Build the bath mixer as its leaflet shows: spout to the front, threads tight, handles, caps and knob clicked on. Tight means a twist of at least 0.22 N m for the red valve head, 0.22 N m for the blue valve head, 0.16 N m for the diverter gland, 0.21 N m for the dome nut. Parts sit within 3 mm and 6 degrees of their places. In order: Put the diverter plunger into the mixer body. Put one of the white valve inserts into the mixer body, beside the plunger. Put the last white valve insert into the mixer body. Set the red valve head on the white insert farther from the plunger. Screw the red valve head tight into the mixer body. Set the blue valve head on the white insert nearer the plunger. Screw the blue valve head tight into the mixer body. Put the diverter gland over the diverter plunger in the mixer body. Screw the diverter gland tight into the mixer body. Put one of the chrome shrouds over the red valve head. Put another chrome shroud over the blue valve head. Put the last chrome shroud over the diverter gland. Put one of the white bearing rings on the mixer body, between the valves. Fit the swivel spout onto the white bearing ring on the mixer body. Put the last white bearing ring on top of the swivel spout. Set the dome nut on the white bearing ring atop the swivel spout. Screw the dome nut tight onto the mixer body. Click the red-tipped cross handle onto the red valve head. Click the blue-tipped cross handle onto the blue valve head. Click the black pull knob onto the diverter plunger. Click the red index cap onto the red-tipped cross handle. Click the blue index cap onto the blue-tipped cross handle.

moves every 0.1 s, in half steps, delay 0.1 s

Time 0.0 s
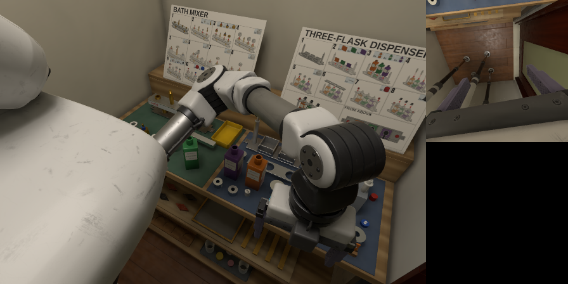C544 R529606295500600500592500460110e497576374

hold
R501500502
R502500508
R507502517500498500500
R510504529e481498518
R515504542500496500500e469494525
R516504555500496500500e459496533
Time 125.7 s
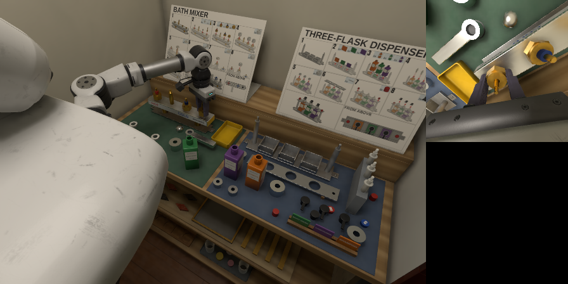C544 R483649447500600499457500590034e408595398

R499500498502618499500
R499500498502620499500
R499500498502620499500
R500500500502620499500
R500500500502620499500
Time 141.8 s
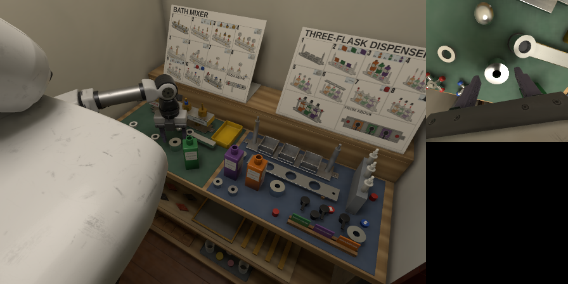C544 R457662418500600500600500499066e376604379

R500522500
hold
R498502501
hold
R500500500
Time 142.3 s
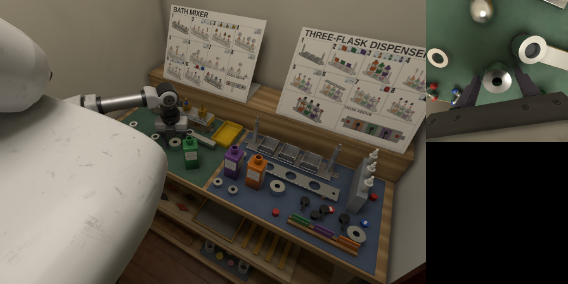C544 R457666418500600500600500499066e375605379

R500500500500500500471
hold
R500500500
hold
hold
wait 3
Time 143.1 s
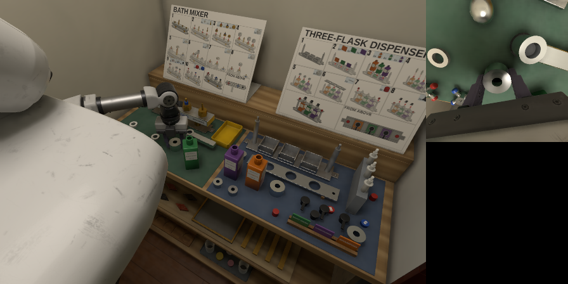C544 R457666418500600500600500499046e375605379

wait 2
R500488500
R499472503
R493444516500498500500
R485420534500496500500
R475396561500492500500
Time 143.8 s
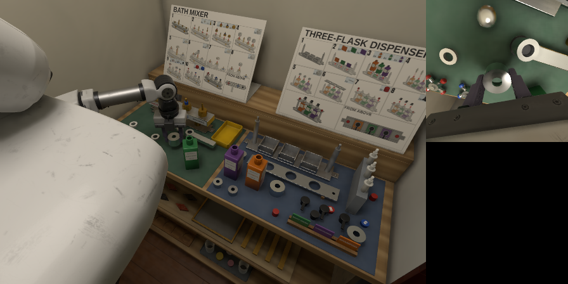C544 R456658420500600501600500500046e375602378

R468384584500490500500
R461386599500488500500
R458398606500488500500
R455422610501488502500
R455450610501488502500
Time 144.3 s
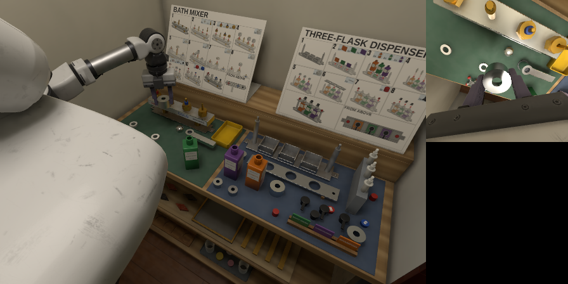C544 R446630443501600499600499509046e381590381

R455476610503488501500
R454496608503488501500
R457518601503488501500
R464538588501488502500
R473558565502492503500
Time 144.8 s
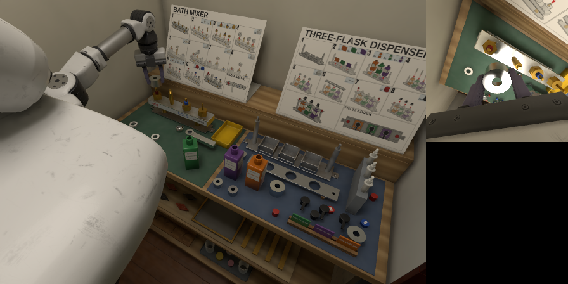C544 R435627470501600499598499520046e395588390

R483570542504496502500
R492560521503498501500
R497540506
R500518500
hold
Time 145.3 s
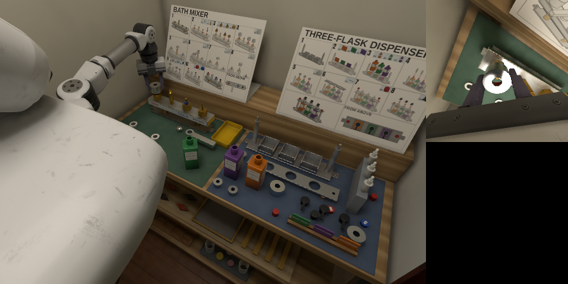C544 R432641478500600500597499523046e400595394

R500502500
hold
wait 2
R500502500
R500506500
R500510500
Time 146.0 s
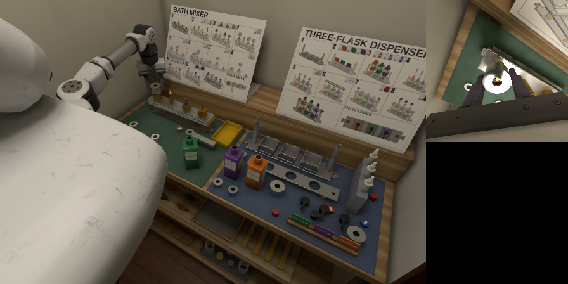C544 R432641478500600500597500523046e400596394

R500512500
R500512500
R500512500
R500512500
R500512500
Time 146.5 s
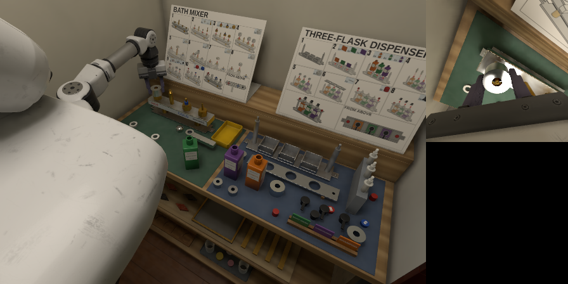C544 R432644478500600500597500523046e399597394

R500510500
R500510500
R500512500
R500512500
R500512500
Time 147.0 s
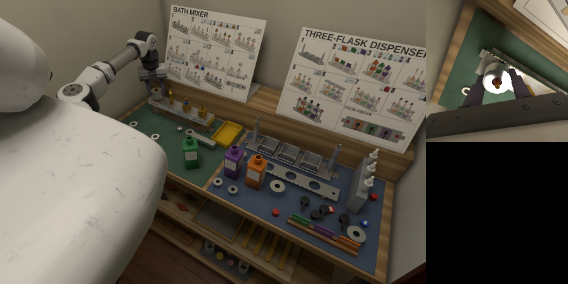C544 R432648478500600500597500523046e399599394

R500510500
R500508500
hold
hold
R500502500500500500513
hold
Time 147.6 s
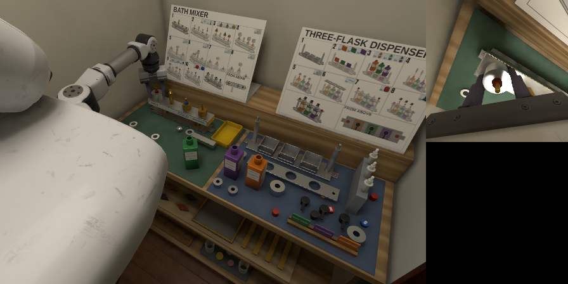C544 R432649478500600500597500523046e398600394

hold
R500502500
hold
hold
R500490500
R500474500
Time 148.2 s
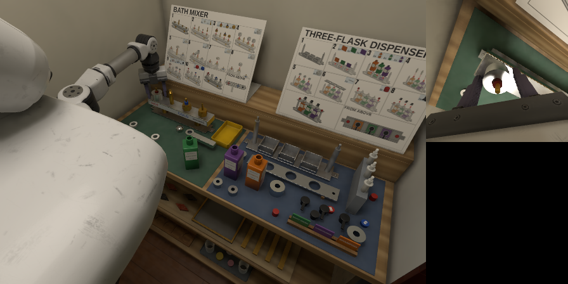C544 R431649478500600500597500523059e398599394

R506448494
R515420486500498500500
R531412470500494500503
R551424449498488501500
R570450429498486501500
